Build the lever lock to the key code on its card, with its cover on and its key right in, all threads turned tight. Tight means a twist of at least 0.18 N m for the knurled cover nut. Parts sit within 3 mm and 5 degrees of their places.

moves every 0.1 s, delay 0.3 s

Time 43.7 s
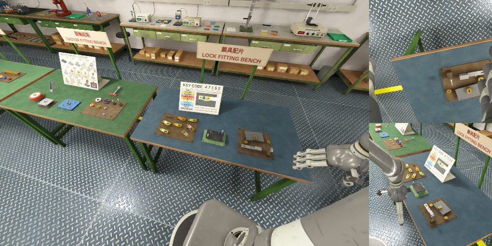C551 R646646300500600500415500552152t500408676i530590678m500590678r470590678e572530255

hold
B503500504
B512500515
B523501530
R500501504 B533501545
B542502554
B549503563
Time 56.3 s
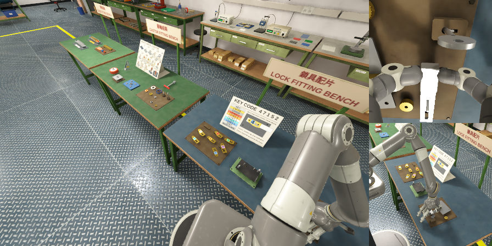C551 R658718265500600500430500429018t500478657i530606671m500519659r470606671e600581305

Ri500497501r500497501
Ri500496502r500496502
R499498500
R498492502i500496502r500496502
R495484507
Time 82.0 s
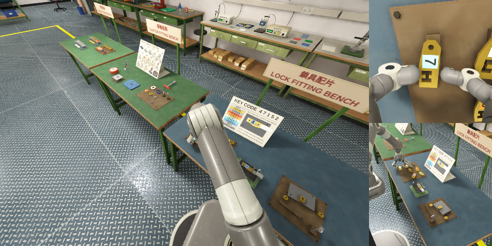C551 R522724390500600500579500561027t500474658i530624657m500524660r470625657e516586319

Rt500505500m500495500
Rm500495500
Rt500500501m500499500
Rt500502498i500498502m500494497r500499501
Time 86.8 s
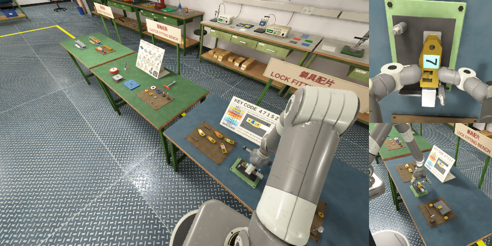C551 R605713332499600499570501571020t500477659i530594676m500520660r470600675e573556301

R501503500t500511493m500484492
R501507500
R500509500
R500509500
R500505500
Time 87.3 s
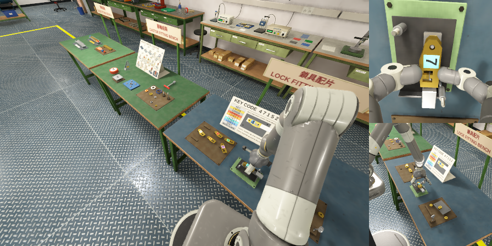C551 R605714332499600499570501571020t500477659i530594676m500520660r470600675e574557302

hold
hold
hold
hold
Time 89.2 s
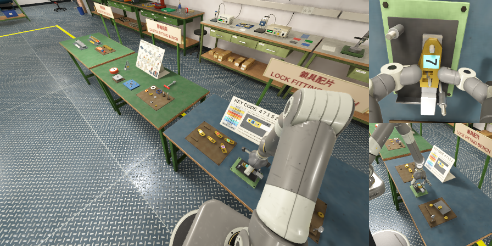C551 R605717332499600499570501571021t500476658i530594676m500520660r470600675e575558303

R484477517500501499500t500494500i500516492m500507500r500514491e471489498
R471478530500503499500t500496500i500521488r500517488e466492502
R463486539499503500500i500519488r500512491e464500508
R459495543499503500500i500514490m500501500r500512491
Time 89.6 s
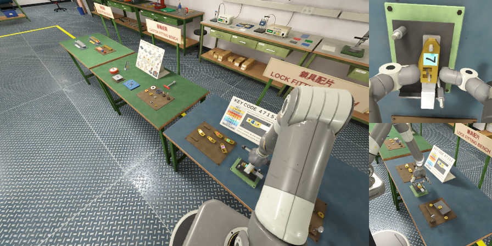C551 R600708337500600500571500570031t500472658i530604671m500526660r470608670e568554302

R457500544500504500500i500510492r500508493
R457500545501504500500r500506495
R457501544501504500500r500503497
R458500545500504500500
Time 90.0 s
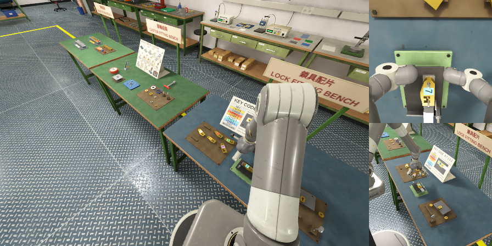C551 R585706354500600499575501567034t500471658i530621660m500527660r470621660e552557306

R458500545500503500500i500501499r500501499
R458500545501503500500
R457500544501504500500
R458501544501504500500
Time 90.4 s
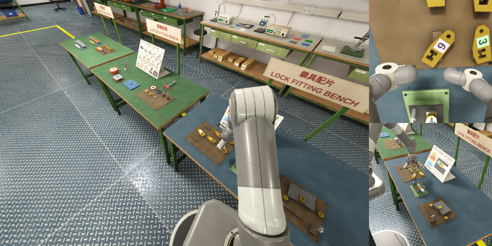C551 R566706374500600499578501562034t500470658i530624657m500527660r470624657e539565313

R459503543501503500500
R461508541501503500500
R467519535501503500500
R474529527
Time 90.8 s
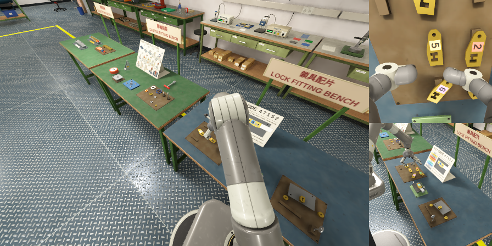C551 R545707396500600499582500557034t500470658i530624657m500527660r470625657e529577318

R485529517501501501500
R494523508
R500512502
R501504500
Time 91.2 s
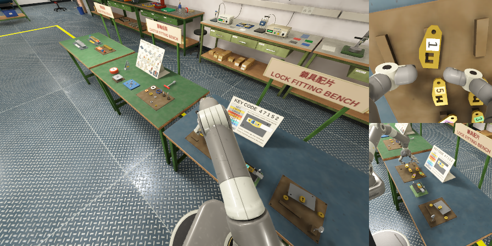C551 R535717406500600498584501555034t500470658i530624657m500527660r470625657e525594324

R501500499501500500500
hold
hold
R500500500
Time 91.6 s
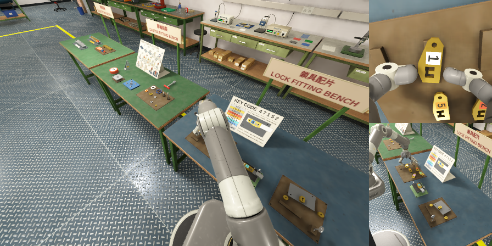C551 R535720407500600499584500555034t500470658i530624657m500527660r470625657e525596325

hold
R500503500
R501508500
R501509500
R500505501
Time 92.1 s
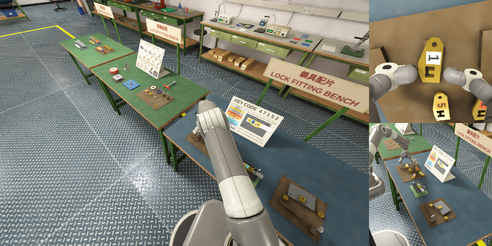C551 R535720407500600500584500555034t500470658i530624657m500527660r470625657e525596325

R500501500
hold
hold
hold
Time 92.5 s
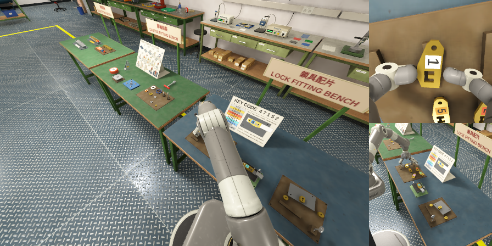C551 R535723407500600500584500555034t500470658i530624657m500527660r470625657e525598326

Rt500505500m500495500
hold
Rm500495500
Rt500503500m500495500
Rt500502498i500498502m500494497r500498502
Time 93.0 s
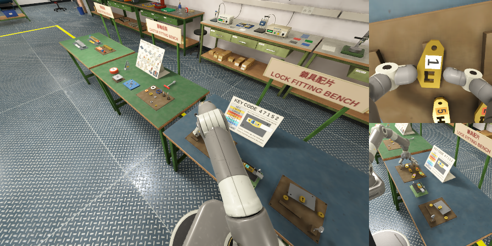C551 R535723407500600500584500555030t500472658i530624657m500525660r470625657e525598326

Rt500506496i500494505m500488494r500494505
Rt500509494i500493506m500484491r500493506
Ri500492506r500492506
R500497500t500511495i500492506m500483492r500492506
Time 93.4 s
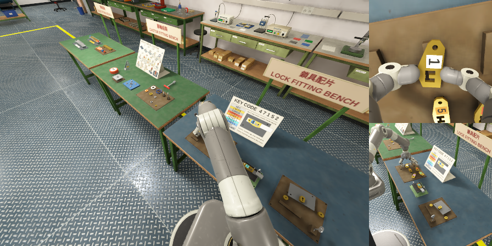C551 R535723407500600500584500555026t500473658i530623659m500523660r470623659e525598326

R500491500i500492506r500492506e495495497
R500485500i500492505r500492505
R500484500t500511494i500492505r500492505
R500488500i500492505r500492505
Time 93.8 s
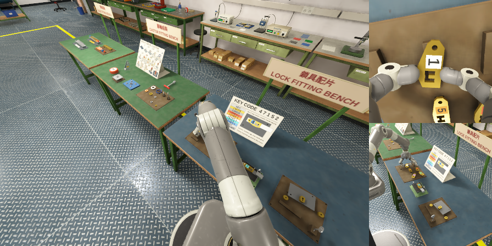C551 R535722407500600500584500555026t500473659i530613666m500523660r470613666e524597325

R500495500i500492505r500492505
Ri500492504r500492505
Ri500493504r500493503
hold
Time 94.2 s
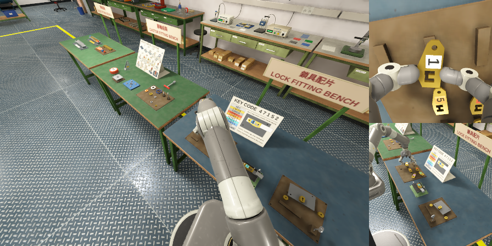C551 R535717407500600500584500555026t500473659i530603672m500523660r470603672e524594325

R502495498i500496502r500497501
R504487496i500498501r500498501
R511479489500499500500
R521475477500498500500
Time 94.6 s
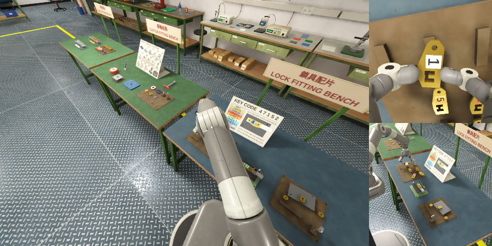C551 R535716407500600500584500555026t500473659i530597676m500523660r470596675e524594324

R531479467500498500500
R537489460499497500500
R540497458499496500500
R540500458499496500500
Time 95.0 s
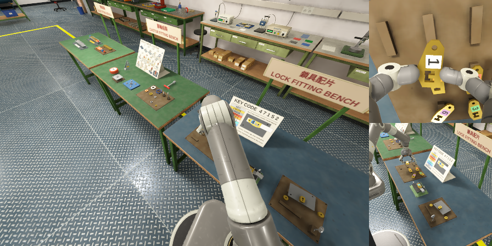C551 R544707398500600501582500557026t500473659i530596676m500523660r470595676e527579319

R540500457499497500500
R540499457499497500500
R540499457499496500500
R540500457499496500500
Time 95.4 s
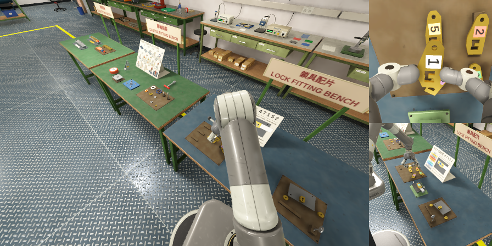C551 R561706378500600500579500561026t500473659i530596676m500523660r470595676e537567314

R541500457499497501500
R540500457499497501500
R540500457499497500500
R540500458499497500500
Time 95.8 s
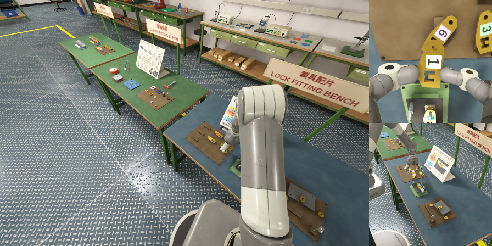C551 R579706359499600500575501566026t500473659i530596676m500523660r470595676e550558308

R538501460499497500500e526492489
R536503462499497500500e525495490
R528507470499497500500e523500493
R516512483e517506500
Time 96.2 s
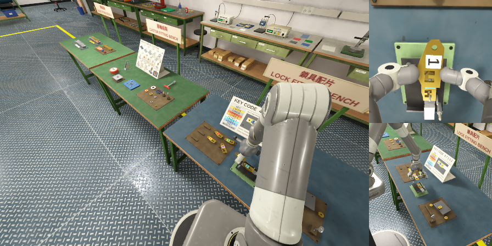C551 R596707340499600499572501569026t500473659i530596676m500523660r470595676e563553302

R507512493e509507504
R502506498e503504503
Re500501501
hold
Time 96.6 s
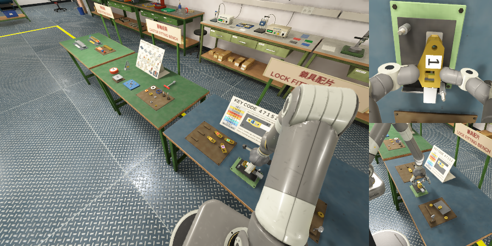C551 R605711331499600498570502571026t500473659i530596676m500523660r470595676e571555301

hold
R500501501
hold
R499501500501500500500
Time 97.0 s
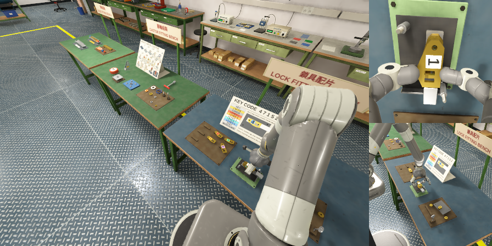C551 R605711331499600498570502571026t500473659i530596676m500523660r470595676e571555301

R499502500
R500503499
R501503500
hold
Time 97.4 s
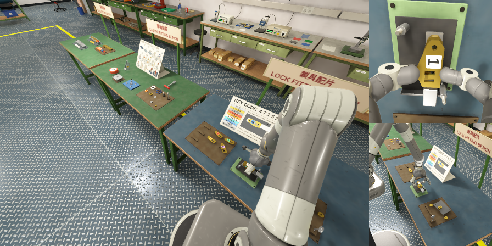C551 R605712331499600499570501571026t500473659i530596676m500523660r470595676e572555301

R500500500
hold
hold
R500503500
R500505500
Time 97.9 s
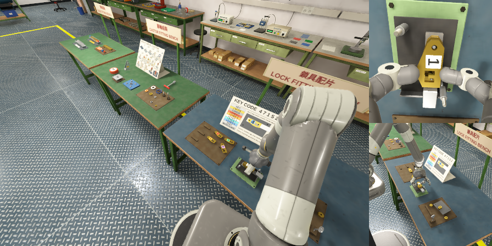C551 R605713331499600499570501571026t500473659i530596676m500522660r470595676e572556301

R500506500
R500506500
R500504500
hold
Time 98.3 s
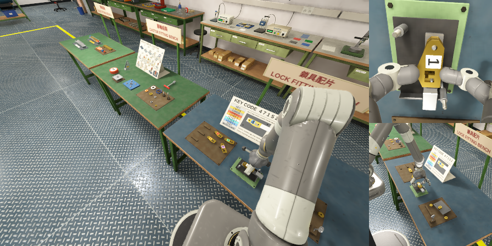C551 R605715331499600499570502571026t500473659i530596676m500522660r470595676e573557302

hold
R500500500499500500500t500506497m500491497
Rt500500501m500499500
Rt500498500m500501500
R500498500t500499500
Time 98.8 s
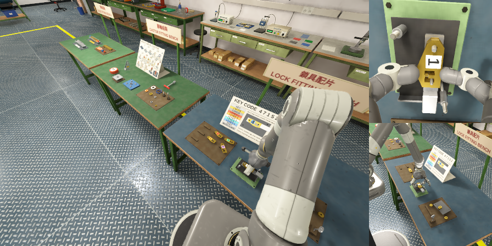C551 R605715331499600499570502571026t500473659i530596676m500523660r470595676e573558303

R498491502t500498500m500502500
R494483507t500499500i500511494m500502500r500511494
R482480520t500500499i500517490r500519489
R470483534t500501499i500517490r500520488
